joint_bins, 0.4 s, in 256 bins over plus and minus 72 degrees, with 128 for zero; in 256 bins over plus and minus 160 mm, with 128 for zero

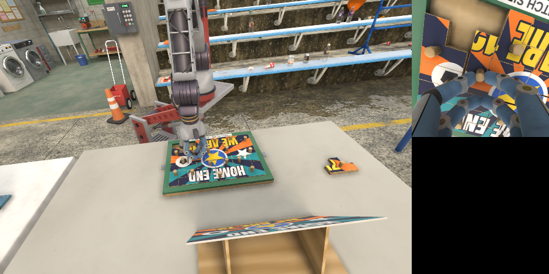R joints 58 31 128 -1 19 -115, 506 -367 848, 1 -3 -100, 53 85 -2, 8, tips 18 -12 146, 18 12 146, -18 6 144, -18 -6 144. Torso joints 414. Base. Camera 872 -768 1335, -48 63 -61, 83 55 -8

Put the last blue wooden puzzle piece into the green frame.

128 127 128 128 129 128 26 128 119 131 128 140 132 128 135 131 128 121 131 128 128 128 128
